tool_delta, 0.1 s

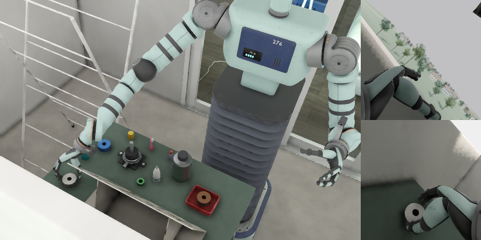R -332 1155 811, 2 90 -44, -100 0 -4, 54, tips 13 6 105, 20 72 105, 5 72 105. L 396 781 611, -96 -14 -24, -25 1 97, 81, tips 13 10 103, 18 -89 104, 3 -89 105. Base. Camera 1188, 4 72 69, 100 -6 0

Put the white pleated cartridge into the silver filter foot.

R495500511500500500492t500503500i500495500m500495500 L500500500 B500500500
